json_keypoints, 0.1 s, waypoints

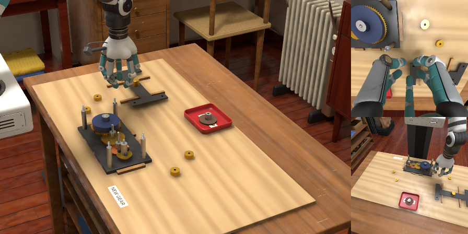R 519 244 887, -1 -1 -100, 81 58 -1, 37, tips 0 -26 147, 25 -8 147, 16 21 147, -15 21 147, -25 -8 147. Base. Camera -70 -1248 1748, 39 75 -53, 89 -46 1
{"arm": {"points": [520.1, 245.0, 1006.9, 496.4, 227.4, 887.2, 542.5, 260.4, 886.6], "thumb": [0.0, -26.4, 146.7], "index": [25.5, -8.3, 146.7], "middle": [15.7, 21.5, 146.9], "ring": [-15.3, 21.2, 146.8], "little": [-25.4, -8.4, 147.0]}, "base": [0.0, 0.0, 0.000]}

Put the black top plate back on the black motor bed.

{"arm": {"points": [580.3, 314.6, 985.0, 557.0, 297.8, 865.1, 602.5, 330.8, 864.8], "thumb": [0.0, -26.5, 146.7], "index": [25.1, -8.3, 146.7], "middle": [15.7, 21.3, 146.8], "ring": [-15.5, 21.2, 146.8], "little": [-25.1, -8.4, 147.0]}, "base": [-0.1, -0.1, 0.000]}
